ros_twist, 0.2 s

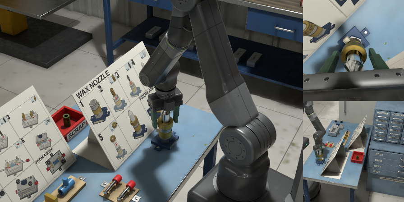R 426 -92 91, 0 0 -100, -46 -89 0, 70. Base. Camera -357 892 1083, 53 -62 -58, -76 -65 -1

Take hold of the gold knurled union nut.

twist: {linear: {x: 0.000, y: -0.004, z: -0.002}, angular: {x: 0.00, y: 0.00, z: 0.65}}
gripper: {position: 0.070}
cmd_vel: {linear: {x: 0.000, y: 0.000}, angular: {z: 0.00}}
